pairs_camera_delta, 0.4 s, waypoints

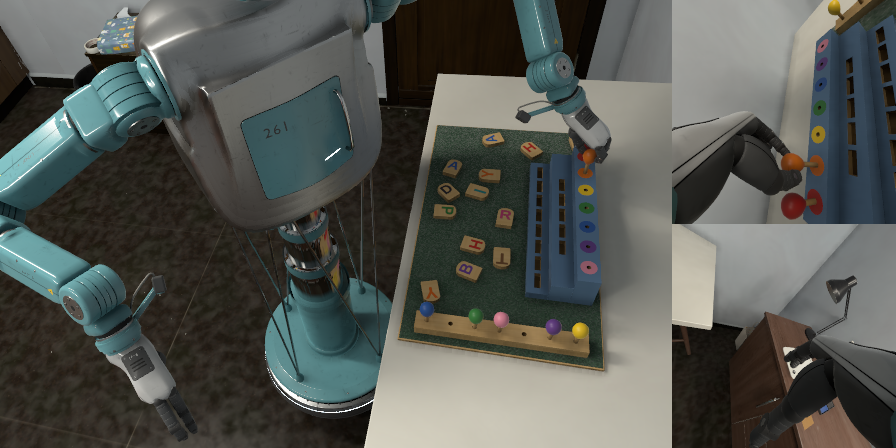R -258 280 914, 12 62 77, 52 62 -58, 96, tips 15 -12 123, 21 106 124, 4 106 125. L 553 -152 1240, 39 40 83, -59 -58 56, 13, tips 16 -27 124, 16 -65 125, 7 -45 63. Camera 1086, -12 -62 -77

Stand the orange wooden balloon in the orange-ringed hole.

L: position x=+1 y=+5 z=+6 rotation rx=-0.6 ry=-0.3 rz=+0.3 grip=-13 thumb thumb_x=+1 thumb_y=-12 thumb_z=-3 index index_x=+2 index_y=+12 index_z=-3 middle middle_x=+0 middle_y=+0 middle_z=+0
